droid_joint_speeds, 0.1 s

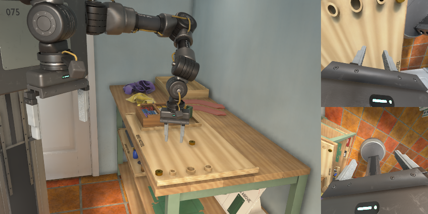R joints 113 18 -98 135 -74 15 -152, 367 -122 347, 0 0 -100, 0 -100 0, 110. L joints 82 67 -121 122 -57 -22 75, 330 422 97, 0 0 -100, -90 -44 0, 48. Torso joints 840. Base. Camera 858 -491 593, -52 79 -33, 83 56 3

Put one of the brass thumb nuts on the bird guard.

[0.00, -0.01, 0.00, 0.00, 0.00, 0.00, 0.00, 0.00, -0.13, -0.70, 0.11, 0.03, -0.16, -0.14, 0.48, 0.56, 0.000, 0.000, 0.000, 0.00]
